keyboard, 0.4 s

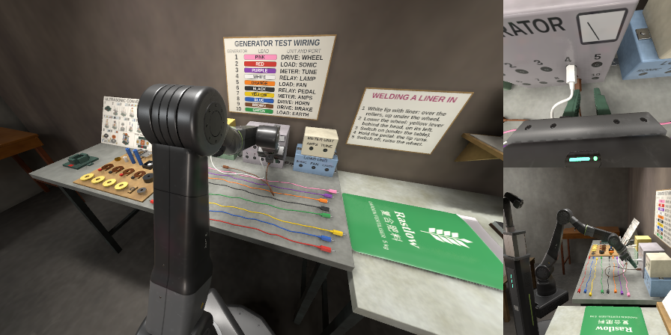R 102 423 681, 19 79 59, 95 0 -31, 26. Base. Head -42 34. Camera 500, 0 57 82, 100 0 0

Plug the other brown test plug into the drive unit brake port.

> d7 r54 s37 q2
